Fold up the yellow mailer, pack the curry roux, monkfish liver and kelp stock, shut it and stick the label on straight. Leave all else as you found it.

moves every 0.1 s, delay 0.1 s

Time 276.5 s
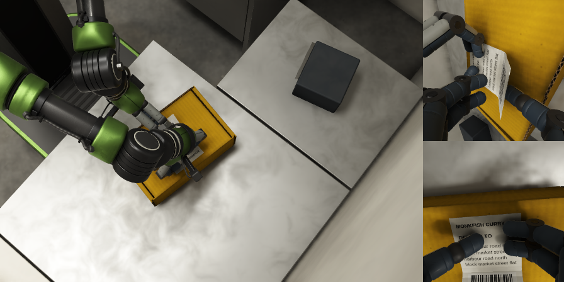C576 R485794316504600501423504436019t500481629i512518630m488518630e396708339 L475786330560569461455571554020t500521645i512484647m488484646e438714426

L494500509t500498501
L493500510t500497500
R496507503t500493504 L492499511t500496499
L491499512t500496499
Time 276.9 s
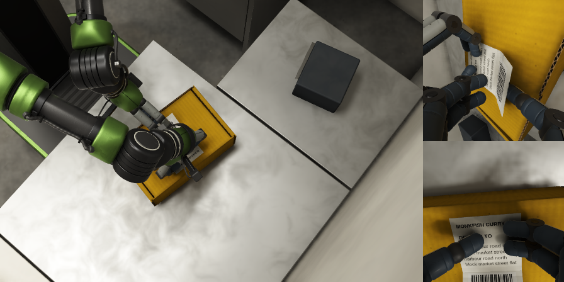C576 R485794316504600501423504436020t500481629i512518630m488518630e396708339 L473787332561569460455571554019t500520647i512484647m488484646e437714428

R497506501 L491498512t500496498
Rt500494504m500504503
Rt500495504 Lt500497498
L497499504t500497498
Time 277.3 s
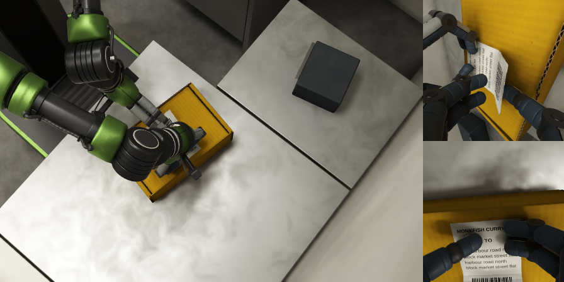C576 R484794317504600502424504436022t500479630i512519631m488518631e396708339 L472787334561569460455571554016t500518647i512484647m488484646e437714430

Rt500496504 Lt500497498
R498506499i500500501 Lt500497498
Lt500498498
Rt500496504 L498499501t500498498
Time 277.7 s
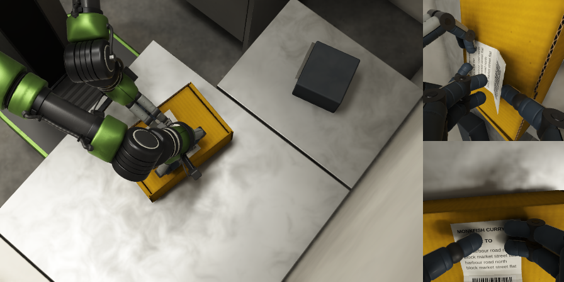C576 R484794317504600502424504436022t500480630i512519631m488518631e396708339 L471787335561569460455571554015t500516646i512484647m488484646e437714430

Rt500497503 L500499500
L501498498
Ri500499500 L502498496
L503499496
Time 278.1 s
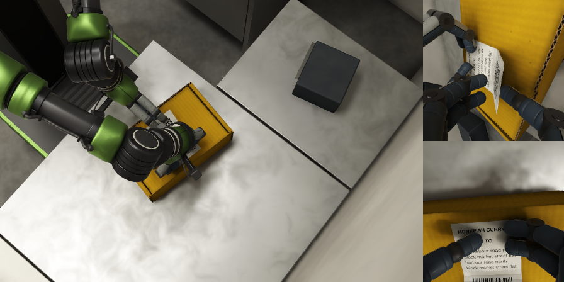C576 R484794317504600502424504436022t500480630i512519631m488519631e396708339 L471787334561569460455571554014t500515644i512484647m488484646e437714430

R497506500499500501500t500498502m500503501 Lt500501500
R497507500i500500499 Lt500502501
Rm500502501
L499500501
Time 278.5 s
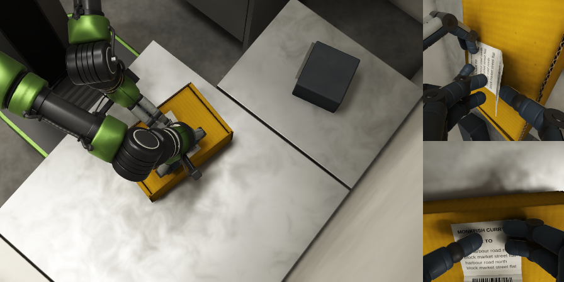C576 R484794317504600501424504436022t500480630i512518631m488519631e396708339 L472786333560569460455571554014t500516644i512484647m488484646e437714429

Rt500498502 L497500503t500501501
Rt500499502 L496500504
Rm500501501 L495500505
L495500506
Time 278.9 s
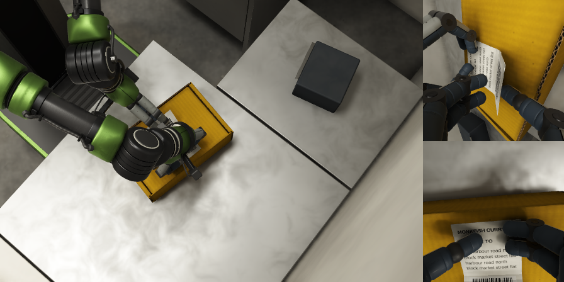C576 R484794317504600501424504436022t500480630i512518630m488519631e396708339 L472786334561569460455571554016t500517645i512484647m488484646e437714430

L495500506
L495500506
Rt500500502m500500501 L495500505
L496500505
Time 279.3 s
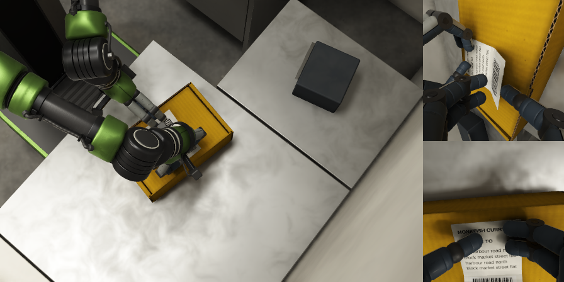C576 R484794317504600501424504436022t500480630i512518630m488519631e396708339 L470786336561569460455571554016t500517645i512484647m488484646e437714432

hold
Rt500500501
hold
Rm500499500
